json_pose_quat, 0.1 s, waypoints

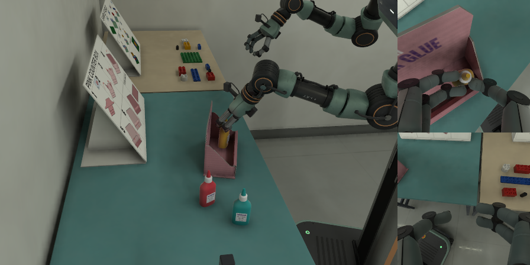R 500 -251 1026, 54 30 -78, 48 -88 -1, 36, tips 0 -27 129, 12 26 131, -12 26 130. L 535 157 929, 42 -26 -87, -49 -87 2, 7, tips 0 16 130, 12 -14 131, -12 -3 128. Base. Camera 446 1146 1525, 15 -83 -53, -98 -20 3
{"right": {"position": [0.500, -0.251, 1.026], "rotation": [0.086, -0.915, -0.231, -0.318], "gripper": 0.036, "thumb": [0.000, -0.027, 0.129], "index": [0.012, 0.026, 0.131], "middle": [-0.012, 0.026, 0.130]}, "left": {"position": [0.535, 0.157, 0.929], "rotation": [0.074, 0.935, -0.245, 0.245], "gripper": 0.007, "thumb": [0.000, 0.016, 0.130], "index": [0.012, -0.014, 0.131], "middle": [-0.012, -0.003, 0.128]}, "base": [0.000, 0.000, 0.000]}

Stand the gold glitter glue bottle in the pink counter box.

{"right": {"position": [0.501, -0.251, 1.025], "rotation": [0.086, -0.916, -0.231, -0.318], "thumb": [0.000, -0.026, 0.129], "index": [0.012, 0.026, 0.130], "middle": [-0.012, 0.025, 0.130]}, "left": {"position": [0.534, 0.157, 0.927], "rotation": [0.074, 0.936, -0.245, 0.244], "gripper": 0.016, "thumb": [0.000, 0.021, 0.130], "index": [0.012, -0.019, 0.131], "middle": [-0.012, -0.008, 0.128]}, "base": [0.001, 0.000, 0.000]}
